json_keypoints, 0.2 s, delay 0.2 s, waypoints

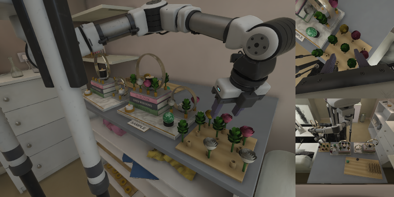R 292 -515 126, 40 14 -91, 33 -94 0, 57. Base. Camera -133 -405 351, 88 26 -39, 25 -96 -7
{"arm": {"points": [243.9, -532.5, 234.4, 278.6, -479.0, 125.7, 304.4, -552.0, 125.5]}, "base": [0.0, 0.0, 0.000]}

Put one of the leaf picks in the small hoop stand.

{"arm": {"points": [248.6, -531.4, 219.1, 283.2, -478.0, 110.3, 309.0, -551.1, 110.2]}, "base": [0.2, 0.4, 0.000]}
